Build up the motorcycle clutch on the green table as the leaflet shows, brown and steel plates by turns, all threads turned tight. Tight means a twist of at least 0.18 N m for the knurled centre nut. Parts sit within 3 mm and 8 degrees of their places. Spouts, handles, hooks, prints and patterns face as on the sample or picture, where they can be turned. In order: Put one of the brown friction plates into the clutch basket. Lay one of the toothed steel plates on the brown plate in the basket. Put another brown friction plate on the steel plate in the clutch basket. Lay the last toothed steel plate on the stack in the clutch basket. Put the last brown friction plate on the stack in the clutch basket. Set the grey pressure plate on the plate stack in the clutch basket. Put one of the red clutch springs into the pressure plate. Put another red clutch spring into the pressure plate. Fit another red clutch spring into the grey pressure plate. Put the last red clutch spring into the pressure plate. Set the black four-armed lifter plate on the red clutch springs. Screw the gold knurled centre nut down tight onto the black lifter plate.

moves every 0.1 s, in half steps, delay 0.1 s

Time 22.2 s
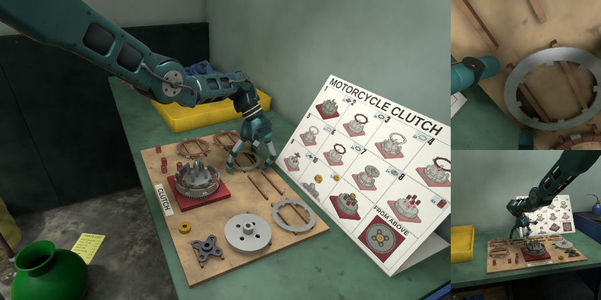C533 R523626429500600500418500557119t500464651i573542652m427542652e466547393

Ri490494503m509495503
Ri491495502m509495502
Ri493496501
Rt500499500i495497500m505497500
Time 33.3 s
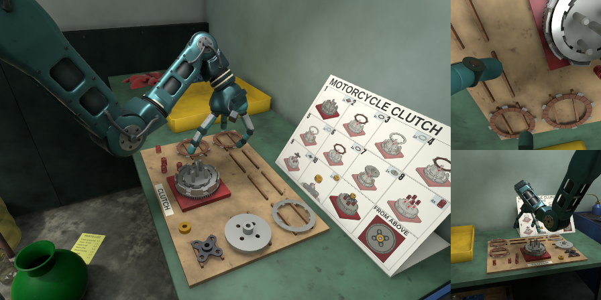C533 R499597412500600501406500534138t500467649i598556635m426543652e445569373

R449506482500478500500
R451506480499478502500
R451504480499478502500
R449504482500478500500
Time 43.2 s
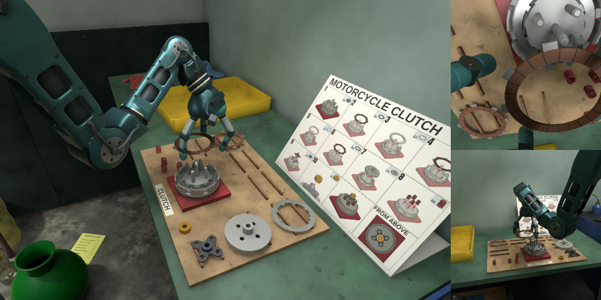C533 R489599407500600501405499532113t500460652i568539652m434538653e437573364

R508530454498504499500
R503530484
R500520500
hold
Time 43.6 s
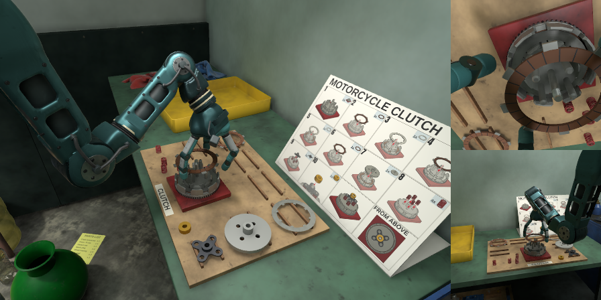C533 R491605398500600501406500534113t500460652i568539652m434538653e434574359

hold
hold
R500508500500498500500
R502520501500496500500
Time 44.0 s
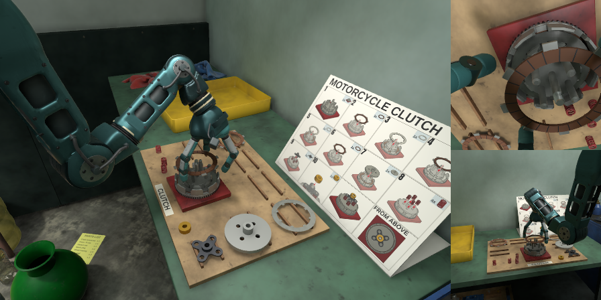C533 R491606399500600500406500533113t500460652i568539652m434538653e434574359

R500532503500496500500
R500536503500496500500
R499532502
R500522500
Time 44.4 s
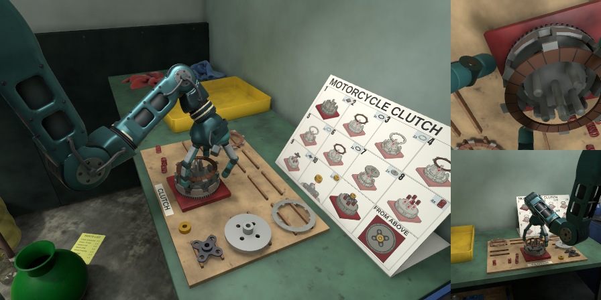C533 R491612399500600500405500531113t500460652i568539652m434538653e432575357

R500512500
hold
hold
hold
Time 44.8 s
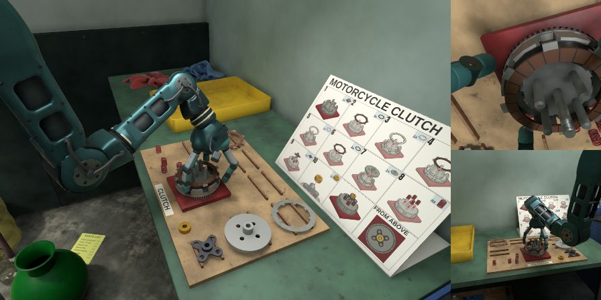C533 R491615399500600500405500531113t500460652i568539652m434538653e432575357

R498500499
R498502499500498500500
R500510500
R500516500
R500518500
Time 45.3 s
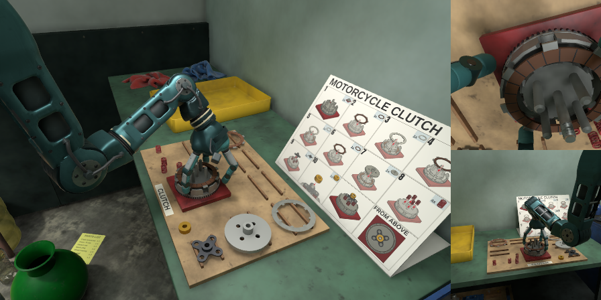C533 R491617399500600500405500530113t500460652i568539652m434538653e432575356

R499518502
hold
hold
hold
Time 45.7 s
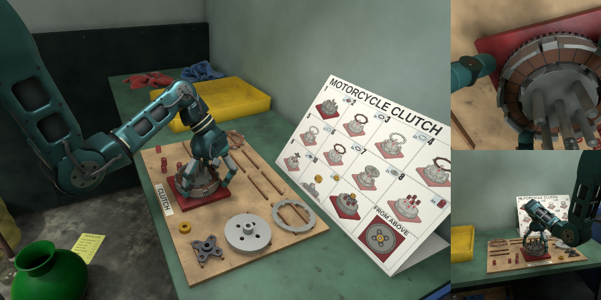C533 R491619399500600500405500530113t500460652i568539652m434538653e431575356

Ri500500501m501499502
Ri498499502m504498503
Ri497498503
Ri497498503m504498503
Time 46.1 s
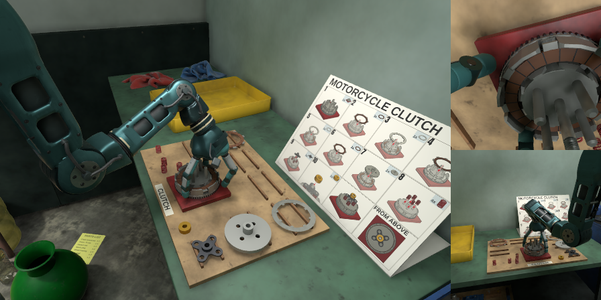C533 R491619399500600500405500530114t500460652i569540653m434538654e431575356

Ri499499502m502499502
Ri501501500m499501500
hold
Ri502501498m494504497
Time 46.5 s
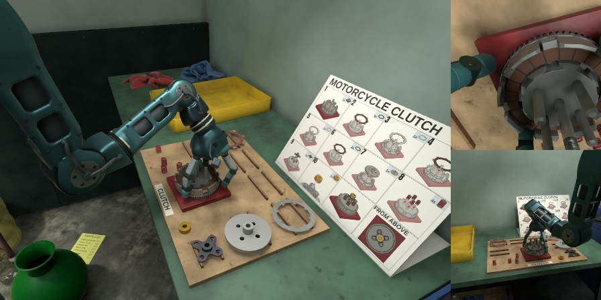C533 R491619399500600500405500530116t500460652i570541654m433539655e431575356

Ri504502497m490506495
Ri502501498m493504497
Ri501501500m498501499
Rt500501500m502499501
